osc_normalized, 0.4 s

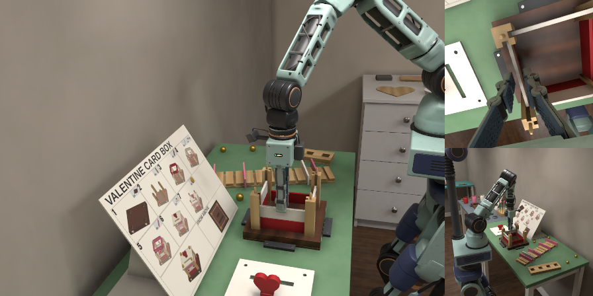R 378 357 932, 0 0 -100, 12 -99 0, 18. Base. Camera 125 1183 1464, 41 -82 -40, -90 -42 -6

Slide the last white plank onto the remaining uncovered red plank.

[0.022, -0.221, 0.481, -0.006, 0.001, -0.308, 0.74, 0.000, 0.000, 0.000]
